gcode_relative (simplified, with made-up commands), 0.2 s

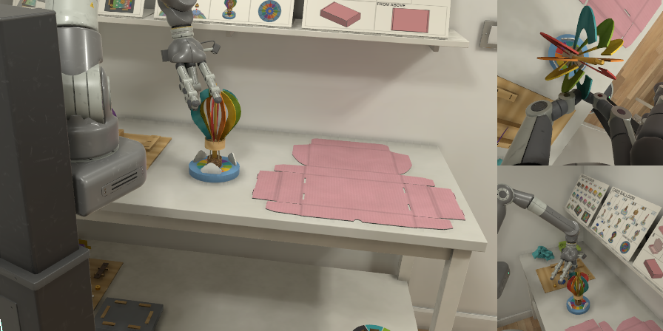R 538 76 219, -8 -24 -97, -58 -78 24, 0, tips 0 -8 174, 30 124 156, 0 12 177, -30 126 156. Base. Camera -609 -752 666, 80 45 -41, 51 -86 5

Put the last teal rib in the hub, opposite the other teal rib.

G91 G1 X-0.5 Y-0.6 Z-2.1 A-0.4 B-0.4 C0.2 S0.0
